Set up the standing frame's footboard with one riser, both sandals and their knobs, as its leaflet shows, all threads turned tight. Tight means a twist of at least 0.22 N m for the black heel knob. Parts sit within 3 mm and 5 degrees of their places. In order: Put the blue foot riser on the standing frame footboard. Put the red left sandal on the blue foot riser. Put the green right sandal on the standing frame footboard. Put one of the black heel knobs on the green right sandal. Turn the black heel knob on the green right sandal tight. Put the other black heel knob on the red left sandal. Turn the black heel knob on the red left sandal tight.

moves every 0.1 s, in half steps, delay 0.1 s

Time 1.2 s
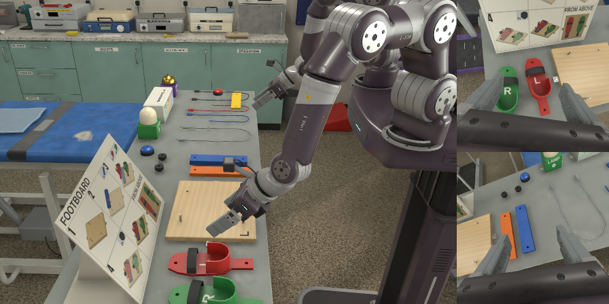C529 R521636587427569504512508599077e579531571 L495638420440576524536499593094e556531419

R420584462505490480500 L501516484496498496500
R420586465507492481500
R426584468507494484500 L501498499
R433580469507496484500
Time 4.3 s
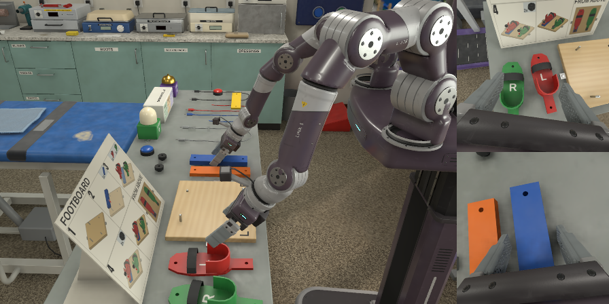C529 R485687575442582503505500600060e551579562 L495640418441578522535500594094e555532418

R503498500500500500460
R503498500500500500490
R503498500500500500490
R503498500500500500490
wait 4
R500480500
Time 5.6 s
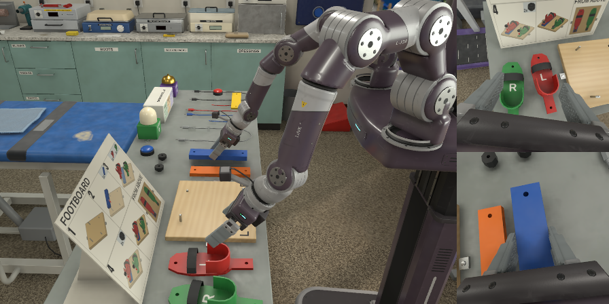C529 R483676574442581503505499600051e551569561 L495640418441578522535500594094e555532418

R481442418497488497500
R467450396497486497500
R451448387499486499500
R445444384499488501500
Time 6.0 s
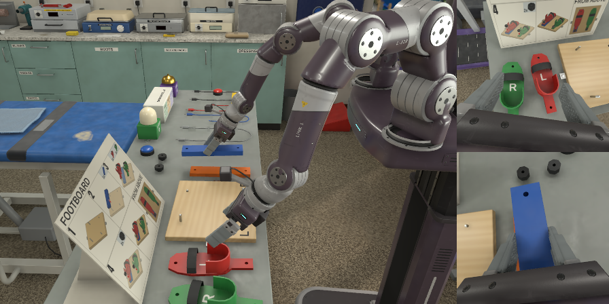C529 R478667559443582498497501600051e548561554 L495640418441578522535500594094e555532418

R451444384500492503500
R463448379
R476454375
R490466372500498500500
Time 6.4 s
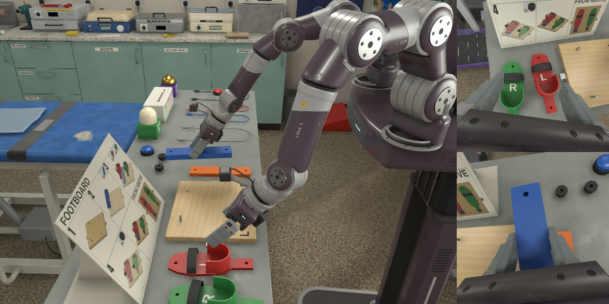C529 R467655531443582496493500600051e546555535 L495640418441578522535500594094e555532418

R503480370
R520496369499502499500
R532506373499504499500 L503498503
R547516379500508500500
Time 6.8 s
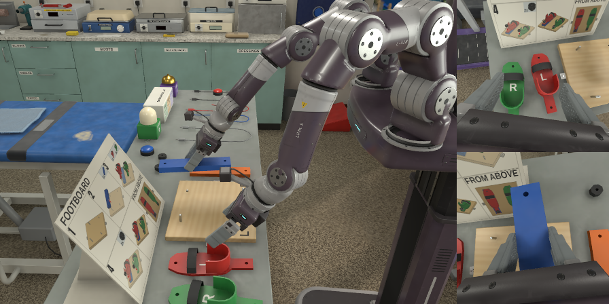C529 R469654504444582496494500600051e553560520 L495640418441578522535500594094e555532418

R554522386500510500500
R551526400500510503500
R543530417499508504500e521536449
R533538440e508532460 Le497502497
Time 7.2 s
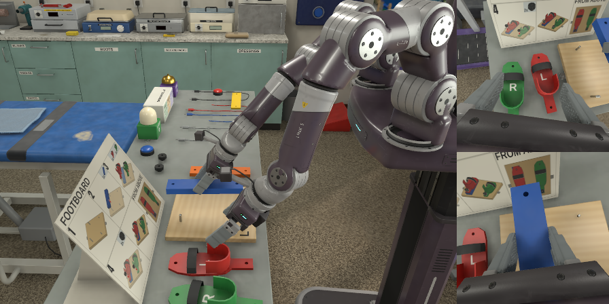C529 R479660482442582501501499600051e561570507 L495640418441578522535500594094e555532418

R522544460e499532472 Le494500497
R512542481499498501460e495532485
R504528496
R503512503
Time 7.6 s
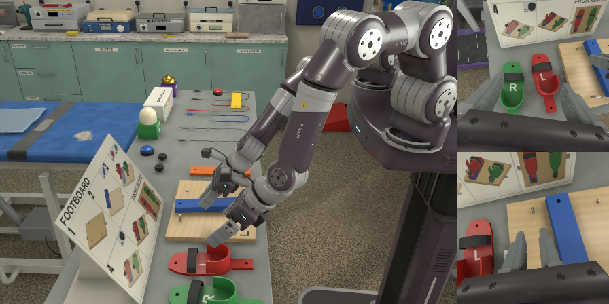C529 R481667476442581501501500600009e561575503 L495641418441578522535500594094e555532418

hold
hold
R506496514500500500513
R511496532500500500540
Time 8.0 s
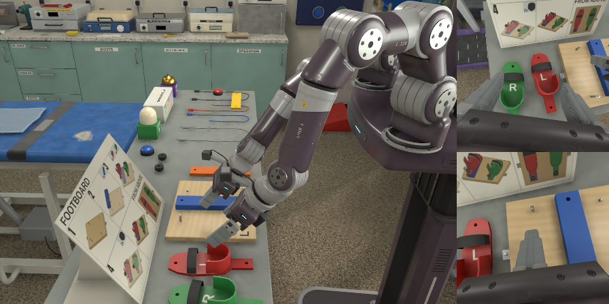C529 R482668477441581501501500600009e561576504 L495640418441578522535500594094e555532418

R515496553
R520498569500502500533
R522500579
R519506582500502500507
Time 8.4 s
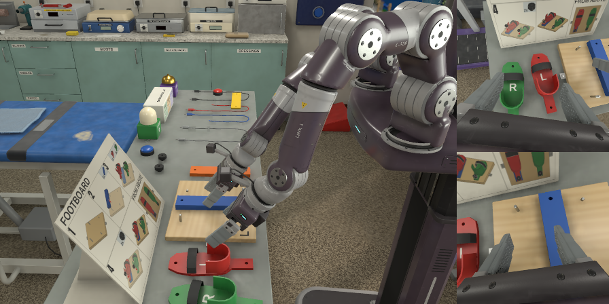C529 R484668488441581501501500600072e563574509 L495640418441578522535500594094e555532418

R504526559e492508526
R488548533
R480556512
R480548503
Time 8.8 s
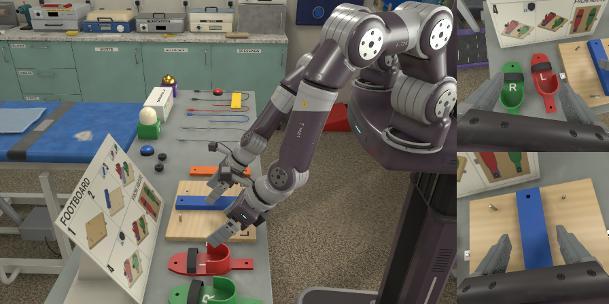C529 R483676498442581501502500600077e562579515 L495640418441578522535500594094e555532418

R486536500
R492524500
R497512500
R501502501500500500460
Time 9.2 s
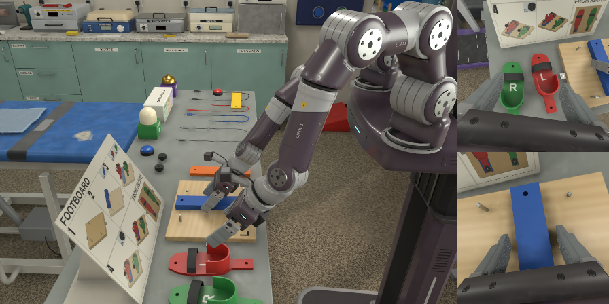C529 R481682498442581501502500600077e559585515 L495640418441578522535500594094e555532418

R501498501500500500460
R501498501500500500460
R501498501500500500490
R501498501500500500490
R501498501500500500490
hold
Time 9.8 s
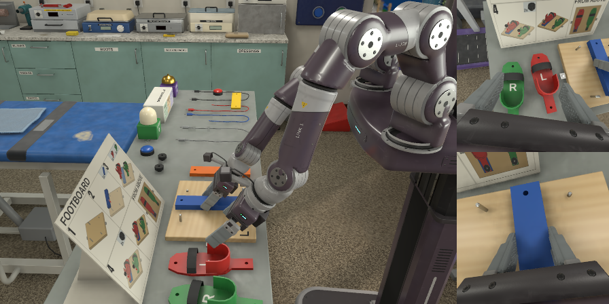C529 R481682498442581501502500600051e559585515 L495640418441578522535500594094e555532418

hold
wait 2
R503480503
R503460503
R500436500
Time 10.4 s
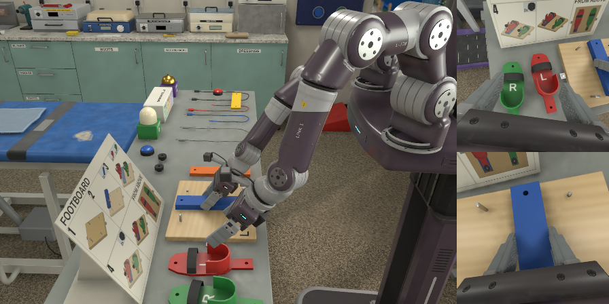C529 R481680498442581501502500600051e559581515 L495641418441578522535500594094e555532418

R503424494
R505422474
R507430452500502500500
R505452428
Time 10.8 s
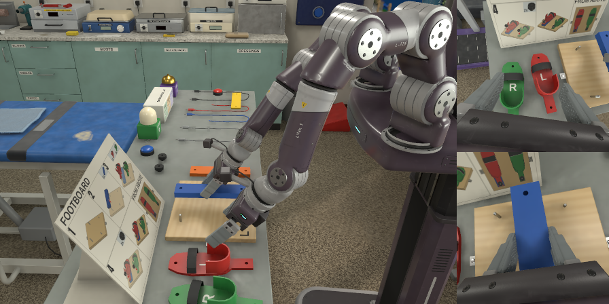C529 R481666495442581501502500600051e560568512 L495640418441578522535500594094e555532418

R507476415500500500500
R505504425500496500500
R504522443
R504532470
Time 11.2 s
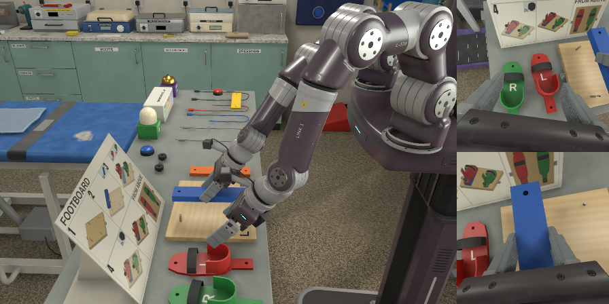C529 R482663481442581502502499600051e559567504 L495640418441578522535500594094e555532418

R503528491
R501516501499498501500
hold
R503498503
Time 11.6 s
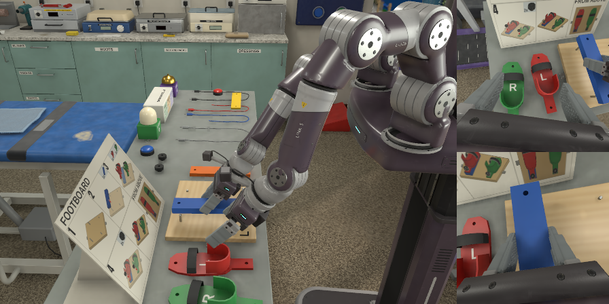C529 R482669477442581501501500600051e559574502 L495640418441578522535500594094e555532418

hold
hold
R504502504500502500500
R506506506500506500500
R506508506
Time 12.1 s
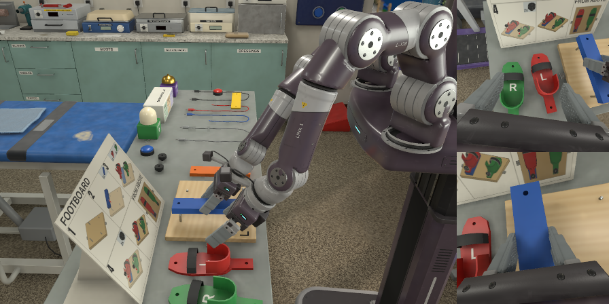C529 R482670477442581501502500600051e559575502 L495640418441578522535500594094e555532418

R504508501
R503508500
R503508500
R503508503
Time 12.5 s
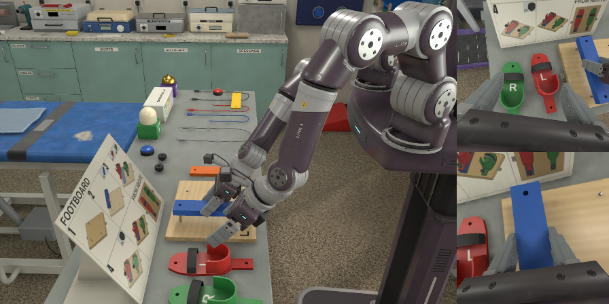C529 R482672477442581502504500600051e559577502 L495640418441578522535500594094e555532418

R503508503
R503510503
R501510501
R501508501
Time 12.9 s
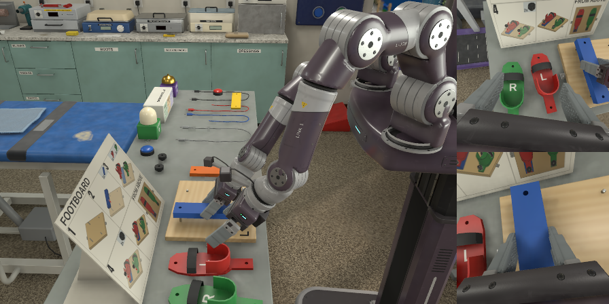C529 R482675477442581502503500600051e559579502 L495640418441578522535500594094e555532418

R504508501
R504508501
R504510501
R503510503
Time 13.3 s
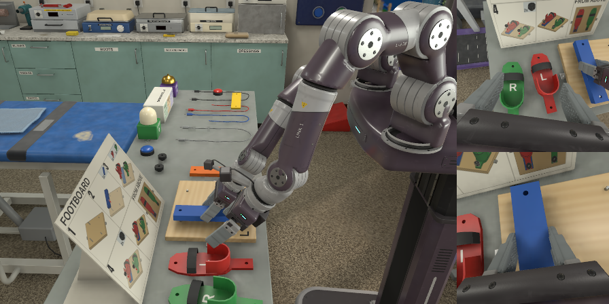C529 R483677477442581502503500600051e559582502 L495640418441578522535500594094e555532418

R501508501
R501508501
R504508501
R504510501
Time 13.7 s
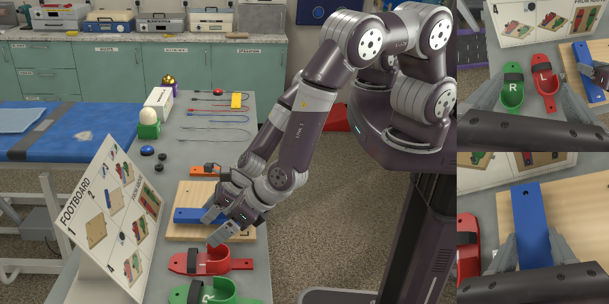C529 R482680477442581502503500600051e559584502 L495640418441578522535500594094e555532418

R503508503
R501508501
R501508501
R504506501
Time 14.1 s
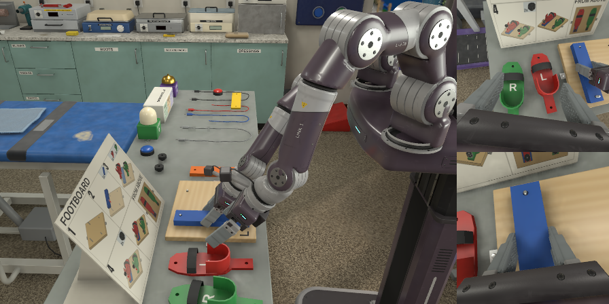C529 R482682477442581502503500600051e559587502 L495640418441578522535500594094e555532418

hold
hold
hold
R503502503499500499516
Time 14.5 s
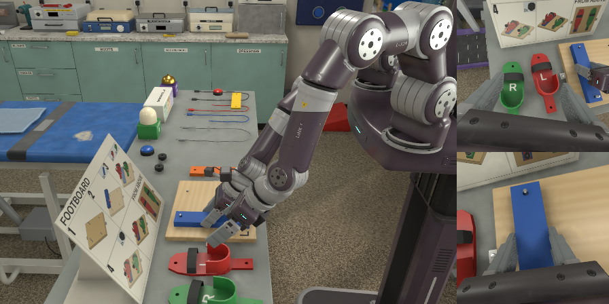C529 R482683477441581502503500600051e559587502 L495640418441578522535500594094e555532418

hold
hold
hold
R501494501 L500500506500498500500
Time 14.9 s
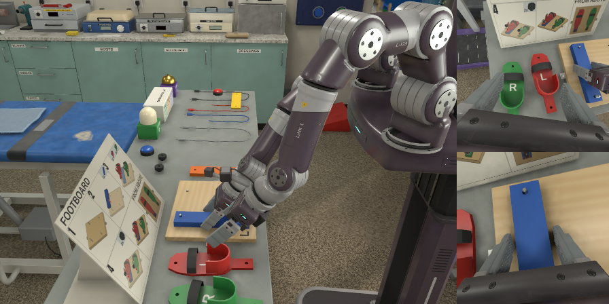C529 R483683477442581502504500600067e559587502 L495640418441578522535500594094e555532418

R507480501 L497508514497492497500
R516462501 L494518527496484493500
R523442502 L491528544496476490500
R521424509500504500506 L494542558495468485500
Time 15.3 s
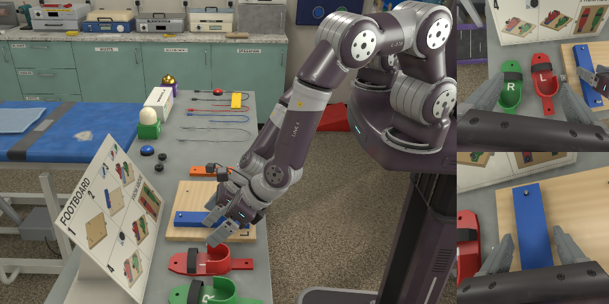C529 R485676477442581501503501600067e560580502 L493645423443581514525500597094e553534424

R512406525501510501500 L499554568495464482500
R500394541501516501513 L502562571498466482500
R487386551501520501500 L500562558501476487500
R480382556501522501506 L497556538501486493500
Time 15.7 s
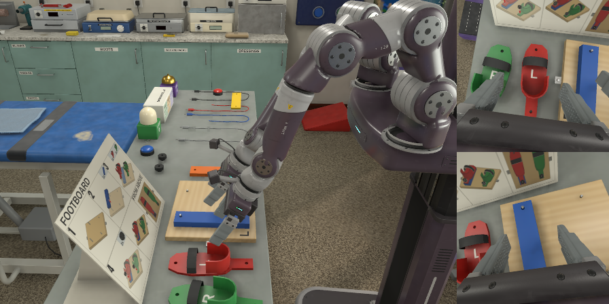C529 R485656484441580507513501599080e562561505 L493657436451587501502500600094e552544438

R476382557501522501500 L493544519
R477380559501522501505 L494528506
R477380561501522501500 L497512500
R477382564501520501500
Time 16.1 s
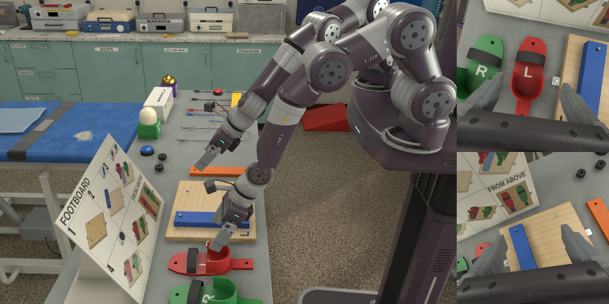C529 R480632495442580516527501596091e563542510 L491664438453588500500500600094e551551440

R476384568501518501500
R473388571501518501500
R473394571501516501500
R473402569501514501500
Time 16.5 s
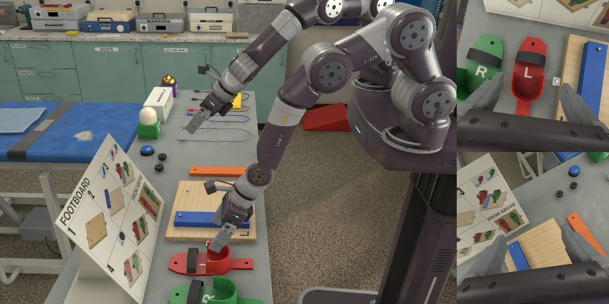C529 R475609509443579523538501592091e564528517 L491664438452588500500500600094e551551440

R479416560501512501500
R484432548501510501500
R489452534
R495468523501502501500
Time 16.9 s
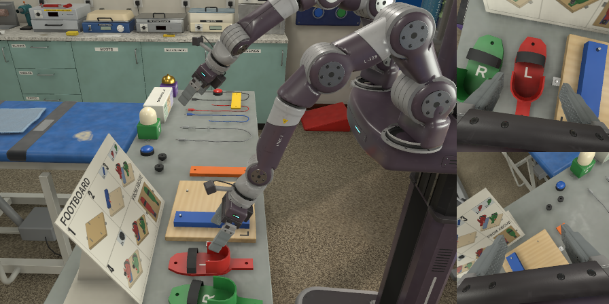C529 R471595519444578527544501590091e564522521 L491664438452588500500500600094e551551440

R499484513
hold
hold
L500508497
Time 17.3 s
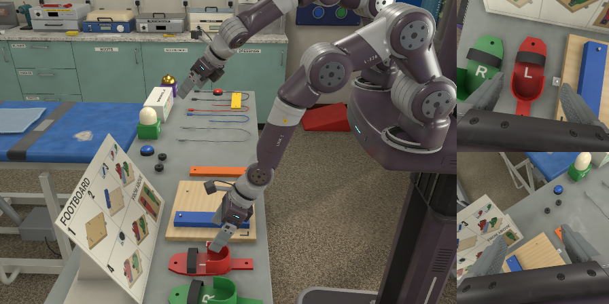C529 R470593520444578527544500590091e564521522 L491664438452588500500500600094e551551440

L496522493499498499500
L491538492
L487548493
L487548496
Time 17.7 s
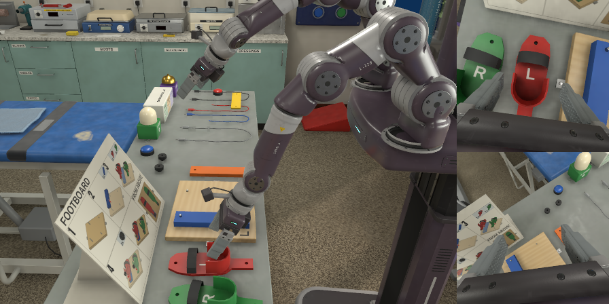C529 R470594520444578527544500590091e564521522 L489672436453588499499500600094e548559439

L489540497
L492530500
R504498501 L494522500
L496510502
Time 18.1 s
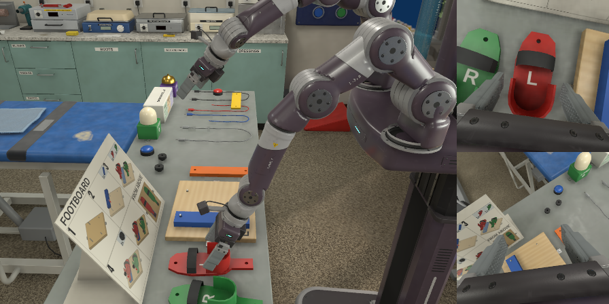C529 R470594520444578527544500590091e564521522 L487679436453588499499500600094e546566439

L501502501500500500460
L503498503500500500460
L501496501500500500460
L501496501500500503490
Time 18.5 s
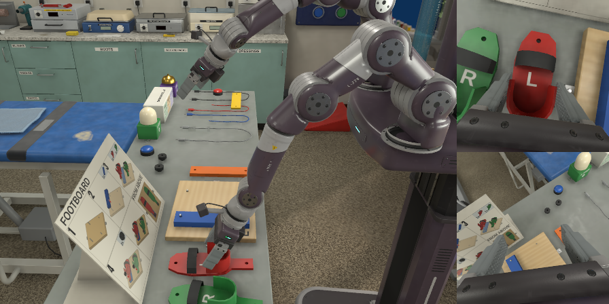C529 R470594520444578527544500590091e564521522 L487680436453588499499500600073e546567439

L503498500500500503490
L503498500500500500490
hold
hold
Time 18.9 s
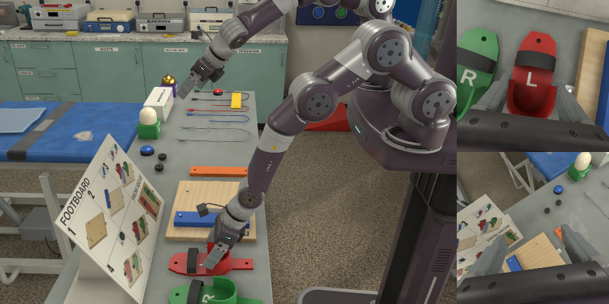C529 R470594520444578527544500590091e564521522 L487680436453588499499500600073e546567439

hold
hold
hold
L501478501
L500458503
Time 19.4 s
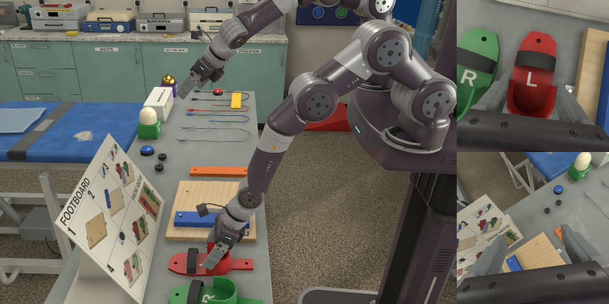C529 R470594520444578527544500590091e564521522 L487679436453588499499500600073e546566439

L492436506e516458507
L481424515500500503500
L466420539500502500500
L453426566
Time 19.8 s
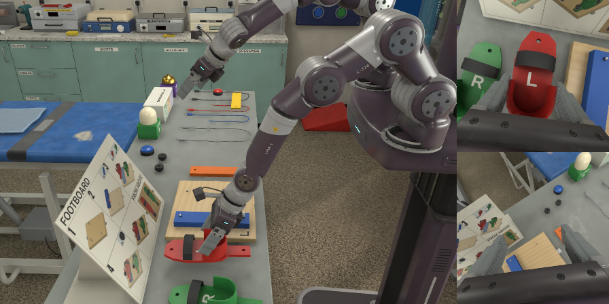C529 R470593520444578527544500590091e564521522 L483665439453588500500500600073e548555441

Re497504500 L440428586499502501500e481464549
L440430598500502506500e487474554
Re500502500 L474446608e513488556
L518468611
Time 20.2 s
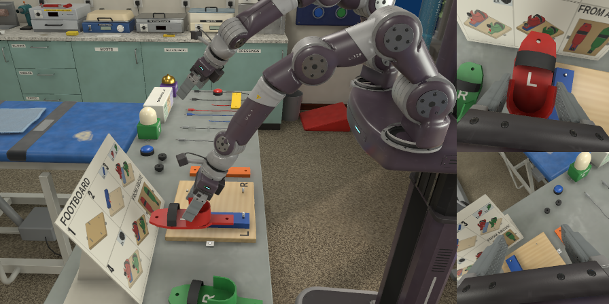C529 R470594520444578527544500590091e565521522 L472652458451587500501500600073e547550452

L553496598500502500500
L567518578500502497500
L558540552500504497500
L538548533501504499500
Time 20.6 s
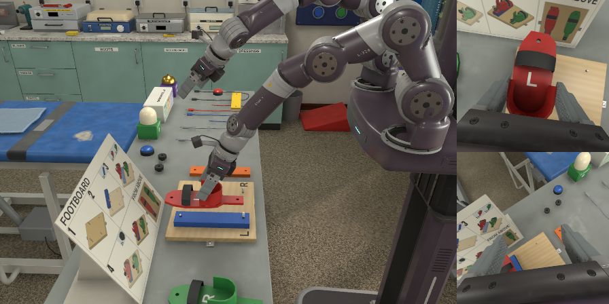C529 R471593520444578527544500590091e565521522 L483654475452588500502501600073e557554460

L520548517
L509536505
L506520500
hold
